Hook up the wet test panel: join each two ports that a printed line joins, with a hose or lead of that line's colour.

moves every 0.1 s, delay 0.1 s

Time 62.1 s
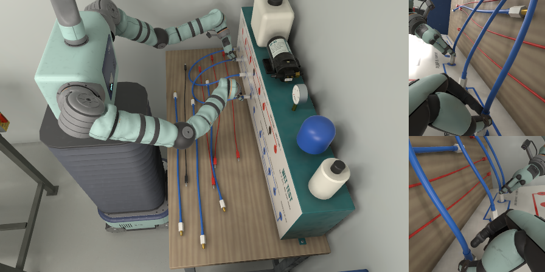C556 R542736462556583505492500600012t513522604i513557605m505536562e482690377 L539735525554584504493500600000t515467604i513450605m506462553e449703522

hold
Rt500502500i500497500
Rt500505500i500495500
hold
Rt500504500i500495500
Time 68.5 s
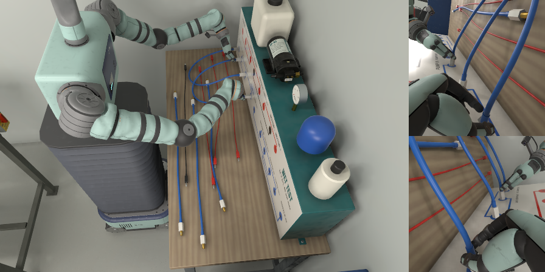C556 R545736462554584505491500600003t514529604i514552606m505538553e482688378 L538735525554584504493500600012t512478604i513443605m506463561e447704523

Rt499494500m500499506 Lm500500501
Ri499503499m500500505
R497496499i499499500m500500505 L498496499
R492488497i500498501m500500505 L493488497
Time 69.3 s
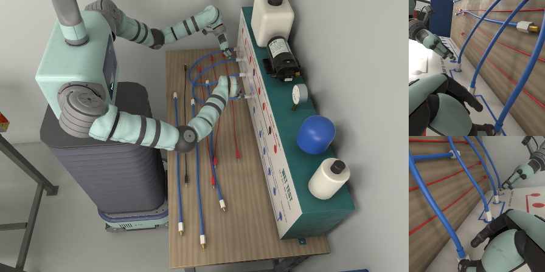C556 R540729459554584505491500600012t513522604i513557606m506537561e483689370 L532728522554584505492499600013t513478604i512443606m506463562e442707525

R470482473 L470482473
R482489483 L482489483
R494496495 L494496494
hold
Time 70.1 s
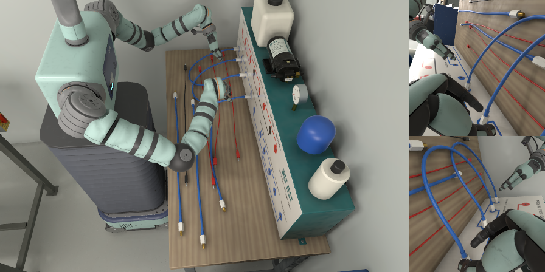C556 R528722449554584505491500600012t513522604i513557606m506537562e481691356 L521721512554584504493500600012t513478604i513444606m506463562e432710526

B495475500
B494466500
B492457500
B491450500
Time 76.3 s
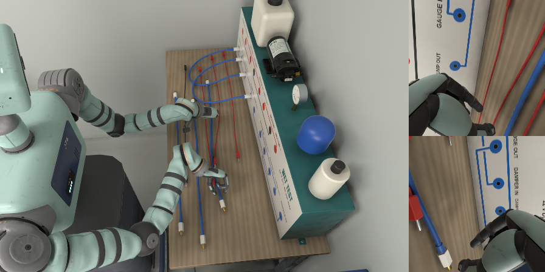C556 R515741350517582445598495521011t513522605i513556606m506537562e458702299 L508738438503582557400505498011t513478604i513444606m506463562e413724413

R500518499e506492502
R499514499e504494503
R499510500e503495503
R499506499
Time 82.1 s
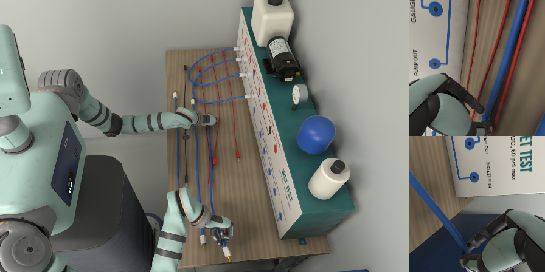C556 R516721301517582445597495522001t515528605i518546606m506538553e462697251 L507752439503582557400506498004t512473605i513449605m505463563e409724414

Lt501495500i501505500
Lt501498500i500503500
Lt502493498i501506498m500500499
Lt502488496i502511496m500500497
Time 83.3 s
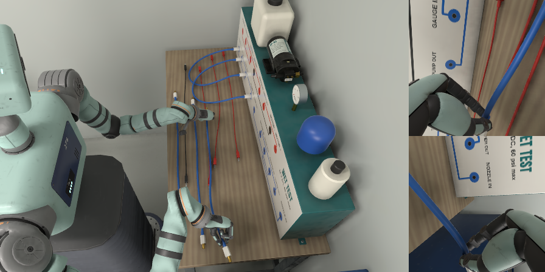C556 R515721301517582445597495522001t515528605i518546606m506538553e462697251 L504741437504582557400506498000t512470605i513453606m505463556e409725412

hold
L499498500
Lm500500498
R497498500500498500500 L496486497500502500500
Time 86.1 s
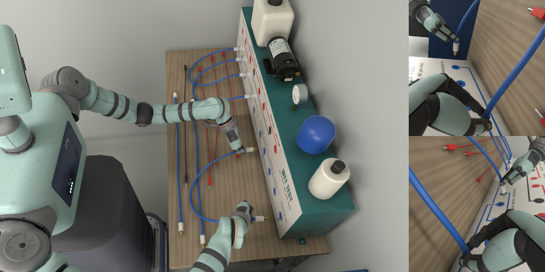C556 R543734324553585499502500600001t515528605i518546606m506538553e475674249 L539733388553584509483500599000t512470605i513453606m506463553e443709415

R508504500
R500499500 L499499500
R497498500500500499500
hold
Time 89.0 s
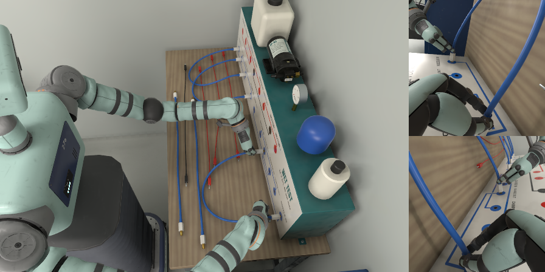C556 R555734326559581500501500600000t516528605i515544606m506538553e477678261 L549735390554584506488501599000t516470605i518453606m506462553e455699412

R519502499t499516494i501487494 L517502502
R518503498t499511497i500493497m500500501
Rt498508498i499494498m500499502
hold
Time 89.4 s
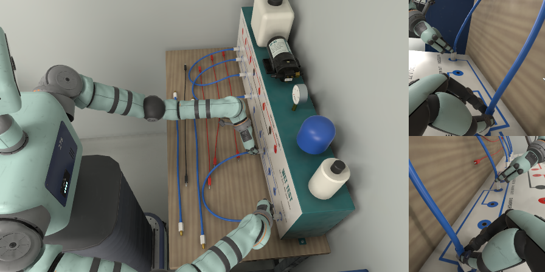C556 R557733326559581500501500600000t517531605i517542605m506538554e477679265 L551735390555584506489501599000t518469604i518453606m506462553e457696411

Rm500499503
hold
R511504497 L513503501
R507503498
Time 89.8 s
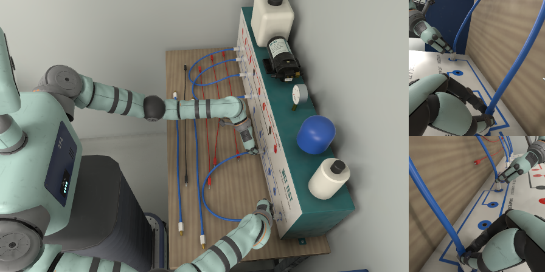C556 R557733326559581500501500600000t515531605i515541605m506537556e477679265 L551735390554584506489501599000t518469604i518453606m506462553e457696410

R503501498 L513502502
R500499499 L513502502
R497499500m500500501e501492489 L513501502
R496499501t500507498i501493498 L513501502500499498500
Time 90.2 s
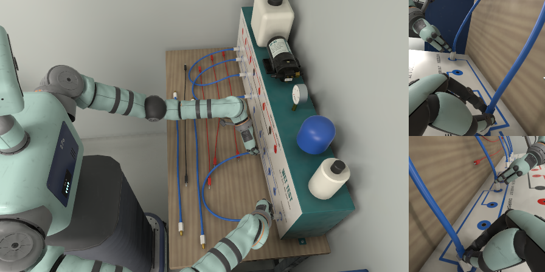C556 R556733326559580499501500600000t513534604i514541605m506537557e478676260 L551735390554584506489500599000t520468604i519452606m506462553e457696411

R498500501t500508497i501492497
Rt501510497i502491497m500500499
Rt500510497i501493497
Rt501512496i502491496
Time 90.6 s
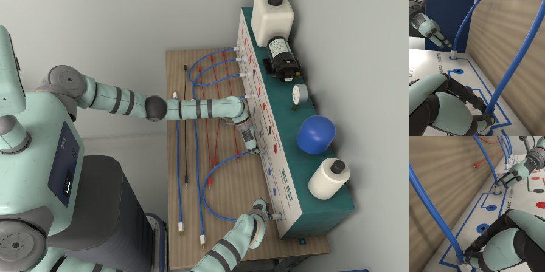C556 R554732326559580499501500600000t513533604i514540605m506537558e478675258 L552734390554584506489500599000t519468604i519452606m506462553e457696411

Rt501514495i502488495m500501499
Rt501509497i501492497m500500497
Rt500503499i500496499m500500498 L503501500500500500500
Ri501497499m500500499
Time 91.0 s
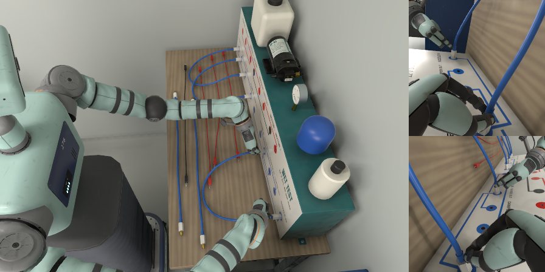C556 R554732326559580499501500600000t513535604i514542605m506537555e477675258 L552734390554584506489500599000t519468604i519452606m506462553e457696411

Rm500500501
Rm500500502 L504501501
hold
Rt500504498
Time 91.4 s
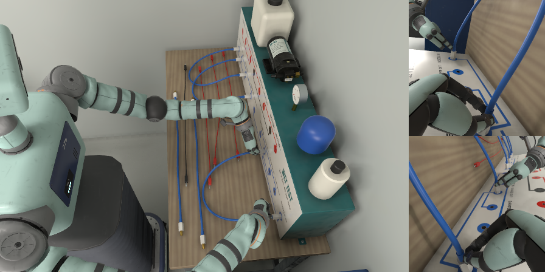C556 R555732326559581499501500600000t512533605i515542605m506537556e478675258 L552734390554584506489500599000t518468604i518452606m506462553e457697411

Rt500503498m500500501 L500502500t496485495i498516493
L494503500
L493502499t498486495
Ri500499499 Lt501486495i502515494
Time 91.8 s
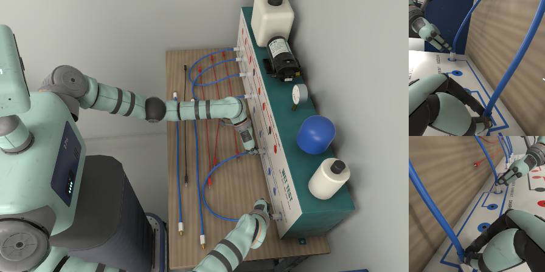C556 R555733326559581499501500600000t512532604i515541605m506537557e478675258 L551735390554584506488501599000t513469604i513452606m506462553e454699412

Ri501497499 L497500500t503486495
hold
Ri500499500 Lt502488496i502513495
Rt500502499i499502500m500500501 Lt501494498i501506498
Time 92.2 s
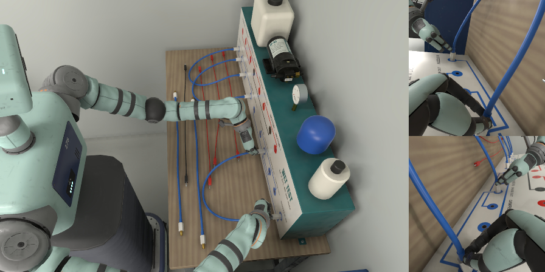C556 R555733326559581499501500600000t512532604i515541605m506537557e478675258 L551735390555584506488501599000t513469604i513452606m506462553e454700412

Rt500495500i499510502m500500503 Lt500501500i500499500
Rt500489500i498516501m500500505 Li500499500
Rt500488500i498515500 Lt500502500i500499500
Rt500492500 Lt501502500i500498500
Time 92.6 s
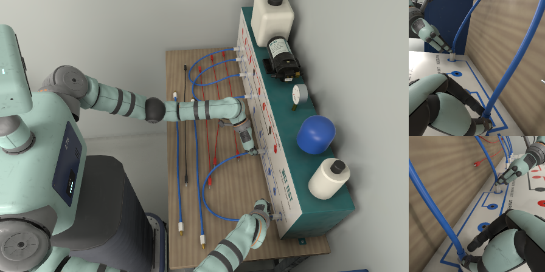C556 R555733326559581499501500600008t512524604i513554606m506537561e477675258 L550735390554584506488501599002t512471605i513450606m506462553e454700412

Lt501504500i500497500
Lt500508500i499492499m500501504
Rt500500501 Lt500506500i500494499m500500504
Lm500500504
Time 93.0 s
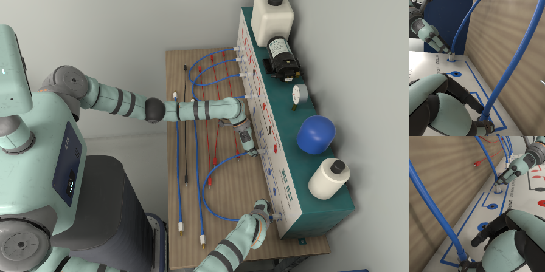C556 R555733326559581499501500600014t512520604i513558605m506537562e477675258 L550736390554584506488500599011t513477605i513444605m506463556e454700412

Lt500501500i500499500m500500502
R494491499 L495492499m500502504
R489482499t500501500 L489483499
R480478499 L481477498m500501503
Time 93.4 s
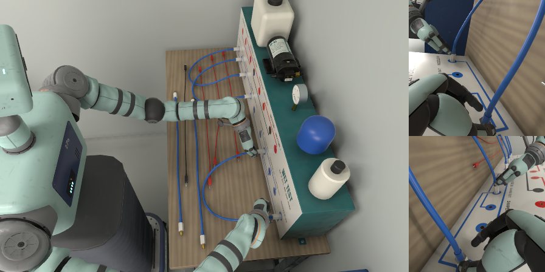C556 R553729326559581499501500600014t512521605i513559605m506537562e478672255 L548732390554584506488500599012t513478605i513443605m506464560e452701414

R472478498 L473477497
R467478497 L468478497m500499501
R465479497 L466480497m500499501
R475486498 L475486498
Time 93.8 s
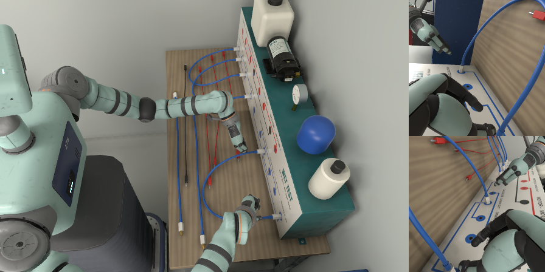C556 R540720325559580499502500600013t512522605i513559605m506537562e475667244 L535723389555584506488500599012t513478605i513443605m506464562e443707420

R489494499 L489494499
hold
hold
hold
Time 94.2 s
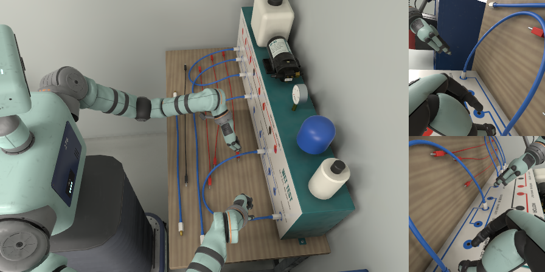C556 R538719324559581499501500600013t512522605i513559605m506537562e474666242 L533722388554584506488500599012t513478605i513443605m506463562e441708421

L499497500e502494509
Le503485524
Le503478532
Le504474531
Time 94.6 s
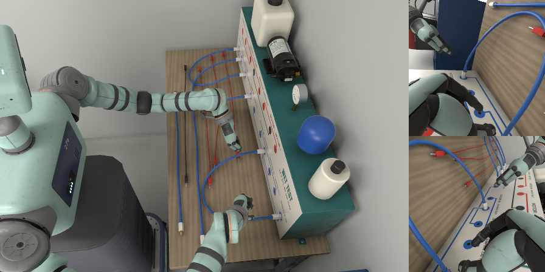C556 R538719324559581499501500600013t512522605i513559605m506537562e474666242 L533722388554584506488500599012t513478605i513443605m506463562e442705426

Le505472528
L499499500e506471525
L498499500e505478516
Le503490506
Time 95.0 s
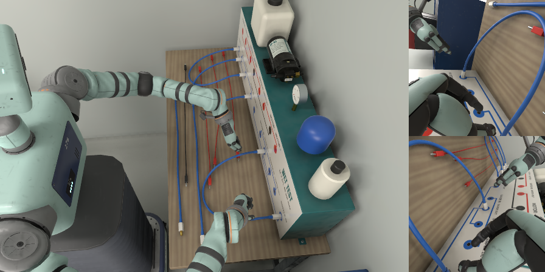C556 R538719324559581499501500600013t512522605i513559605m506537562e474666242 L533722389554584506488500599012t513478605i513443605m506463562e443691440

hold
hold
hold
hold
B499507500
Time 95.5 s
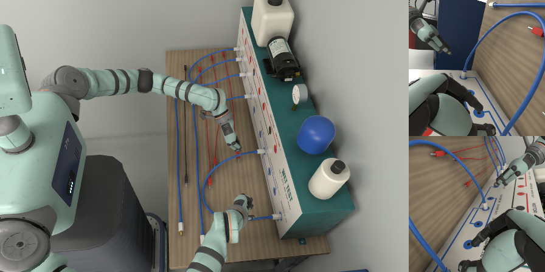C556 R538719324559581499501500600013t512522605i513559605m506537562e474666242 L533722389554584506489500599012t513478605i513443605m506463562e443690441

B497518500
B496530500
L497499507499500500500 B494541500
B492550500
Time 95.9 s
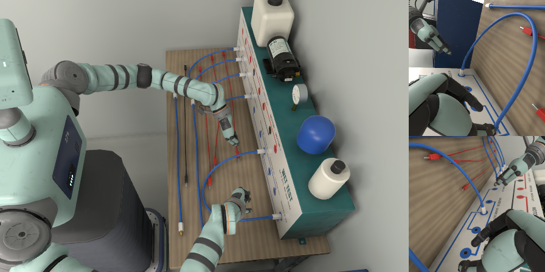C556 R535719336559581500501499600013t512522605i513559605m506537562e471666255 L530722400554584506489500599012t513478605i513443605m506463562e440690453

B492557500
B492560500
L500499499 B491560500
B491558500
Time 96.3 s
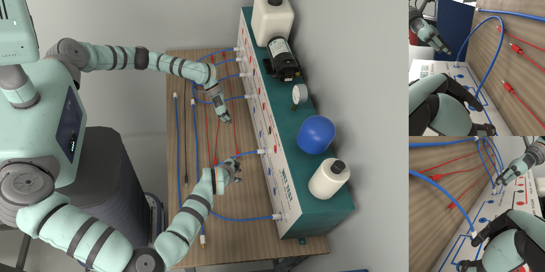C556 R529719363559581499501500600013t512522605i513559605m506537562e465666280 L524722427554584506489501599012t513478605i513443605m506463562e435690479

B492554501
B493546501
R499499498 B494536500
B496525500
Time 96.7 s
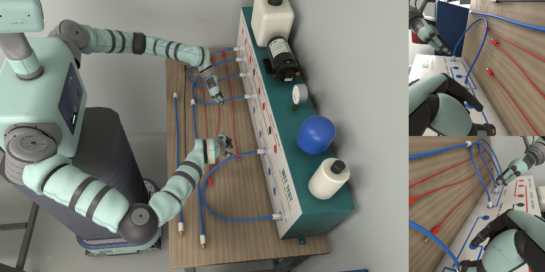C556 R524719384559581499501500600013t512522605i513559605m506537562e461666301 L519722448554584505488501599012t513478605i513443605m506463562e430690499

B498513500
hold
hold
hold
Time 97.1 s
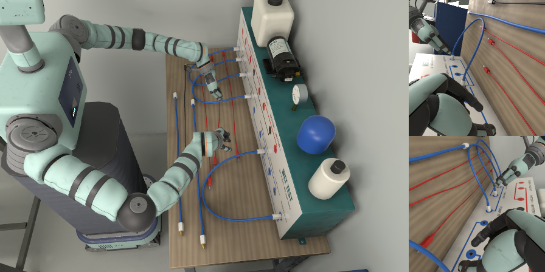C556 R524719386559581499501500600013t512522605i513559605m506537562e460666304 L519722450554584506489500599012t513478605i513443605m506463562e429690502

hold
hold
hold
hold
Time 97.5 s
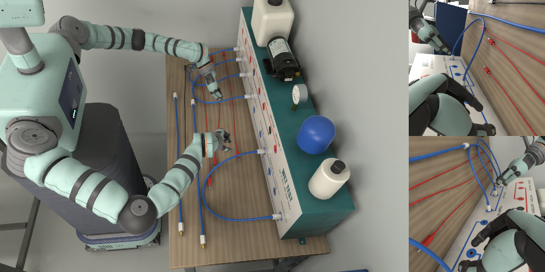C556 R523719387559581499501500600013t512522605i513559605m506537562e460666304 L518722451554584506488501599012t513478605i513443605m506463562e429690503

hold
R499499499500501500500 L498498499500499500500
R497500501500507500500 L493499502500493500500
R494500503500514499500 L487499505501487499500
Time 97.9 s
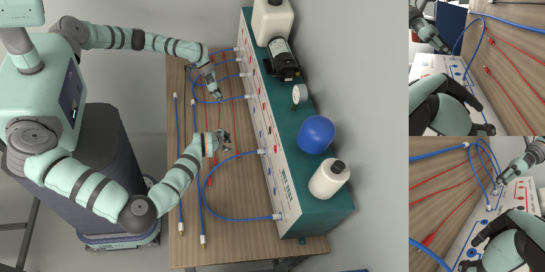C556 R523719386559581497506500600013t512522605i513559605m506537562e460668304 L517722451554584508484501599012t513478605i513443605m506463562e428691504

R494499503500518499500 L485499506501485498500
R495500503500519499500 L485499505500485498500
R495501503500518499500 L485499505500485499500
R495501503500518499500 L486500505501485499500
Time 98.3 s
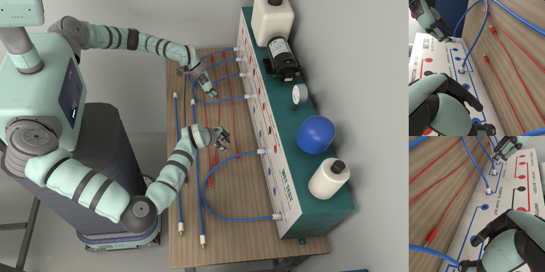C556 R521720387556580481533500594013t512522605i513559605m506537562e459676308 L511722454552583521461501592012t513478605i513443605m506463562e421694507

R495500502500518499500 L486500505501484499500
R495500502500518498500 L486499505500484499500
R495500503500518498500 L486499505500485499500
R495500503500518499500 L486499505501485499500
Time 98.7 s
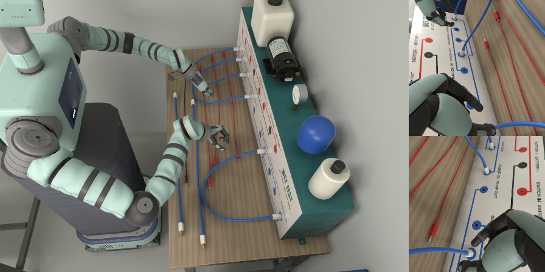C556 R519721388550579466558499582013t512522605i513559605m506537562e459683315 L505723457547582533441501580012t513478605i513443605m506463562e415699506

R495500502500518499500 L486499505501484499500
R496501502500517499500 L486500505501484499500
R496501502500517499500 L486499505501484499500
R495500502500518499500 L486499505501484499500
